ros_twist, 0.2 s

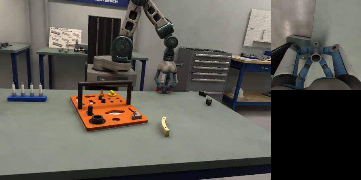R 242 344 35, 0 0 -100, 82 -57 0, 36, tips 0 -27 157, 27 0 157, 0 27 157, -27 0 158. Base. Camera 1326 -75 347, -93 21 -29, 19 98 9

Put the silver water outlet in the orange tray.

twist: {linear: {x: 0.000, y: 0.000, z: 0.000}, angular: {x: 0.00, y: 0.00, z: 0.00}}
gripper: {position: 0.028}
thumb: {thumb_x: 0.000, thumb_y: -0.004, thumb_z: 0.000}
index: {index_x: 0.004, index_y: 0.000, index_z: -0.004}
middle: {middle_x: 0.000, middle_y: -0.020, middle_z: 0.000}
ring: {ring_x: 0.002, ring_y: 0.000, ring_z: -0.004}
cmd_vel: {linear: {x: 0.000, y: 0.000}, angular: {z: 0.00}}
